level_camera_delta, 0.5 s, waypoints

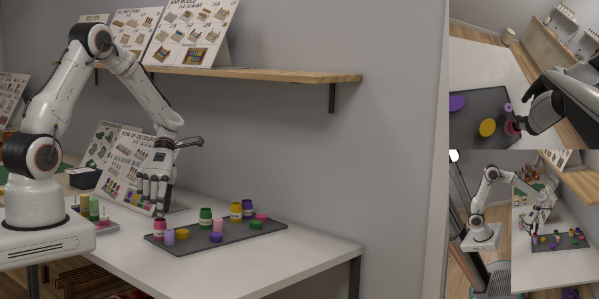R -189 512 1665, -2 100 -3, -16 -3 -99, 23, tips 21 36 177, 22 98 178, 9 62 105, -14 57 94, -30 56 84. Base. Camera 626, 0 19 98, 100 -1 0

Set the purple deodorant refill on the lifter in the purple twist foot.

R519513487500503499499t500500500i500499500m500500501r500500499l500500500 B500500500
